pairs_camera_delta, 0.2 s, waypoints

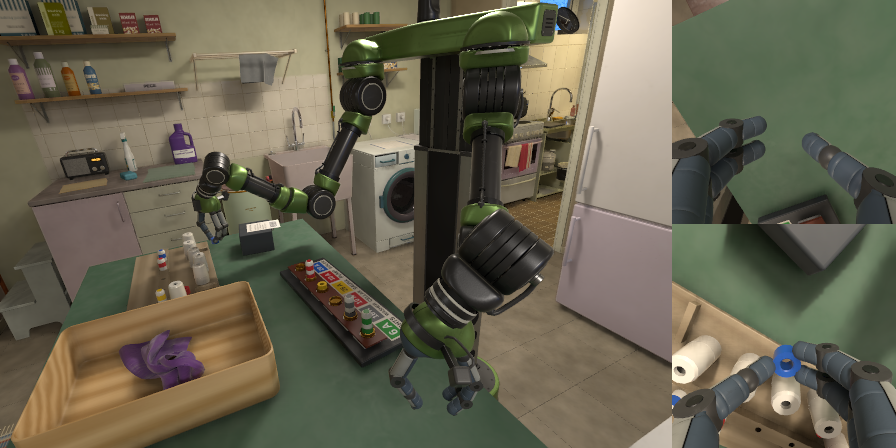R -390 40 1113, 6 92 38, 89 12 -45, 14, tips 0 -16 145, 12 16 146, -12 16 146. L 136 241 484, 7 92 38, -100 6 5, 30, tips 0 24 145, 12 -23 147, -12 -23 147. Base. Camera 529, -7 -92 -38

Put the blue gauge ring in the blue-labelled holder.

R: position x=+63 y=+9 z=-27 rotation rx=-0.7 ry=-6.7 rz=-3.4 grip=-14 thumb thumb_x=+0 thumb_y=+8 thumb_z=-3 index index_x=+0 index_y=-7 index_z=-3 middle middle_x=+0 middle_y=-7 middle_z=-3 | L: position x=+0 y=+0 z=+0 rotation rx=-0.1 ry=+0.0 rz=+0.0 thumb thumb_x=+0 thumb_y=+0 thumb_z=+1 index index_x=+0 index_y=+0 index_z=+0 middle middle_x=+0 middle_y=+0 middle_z=+0 | base forward=+0 left=+0 turn_left=+0.0
